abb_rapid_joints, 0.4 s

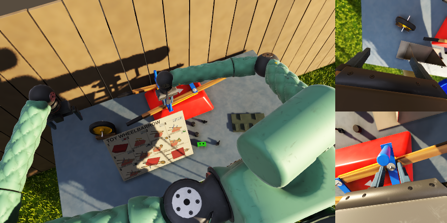R joints 67 18 -87 96 -112 88 76, 705 111 154, 0 0 -100, -2 100 0, 35. L joints 87 85 -85 111 90 -92 26, 628 602 403, 0 0 -100, 0 -100 0, 110. Torso joints 793. Base. Camera -5 283 1303, 49 -11 -87, -35 -93 -8
T_ROB_R: MoveAbsJ [66.9,17.9,-86.7,95.7,-112.5,87.9,76.4], vmax, fine, tool0;
T_ROB_R: g_MoveTo 34.6;
T_ROB_L: MoveAbsJ [86.6,85.2,-84.6,110.9,90.1,-91.8,25.7], vmax, fine, tool0;
T_ROB_L: g_MoveTo 110.0;
Set_torso [792.9];
Set_base [0.0,0.0,0.0];

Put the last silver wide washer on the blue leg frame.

T_ROB_R: MoveAbsJ [67.7,18.3,-86.0,96.9,-111.7,88.9,76.8], vmax, fine, tool0;
